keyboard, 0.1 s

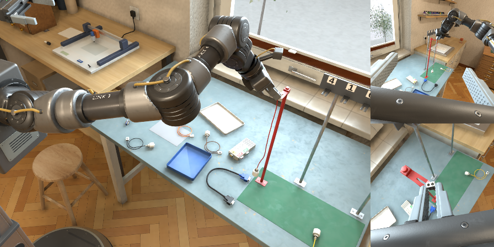R 275 578 751, 67 74 7, 11 -1 -99, 13. L -460 407 962, 98 7 -18, -19 9 -98, 110. Camera 1105, 0 68 73, 100 0 0

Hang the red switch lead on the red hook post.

R> d3 f1 w4 x13
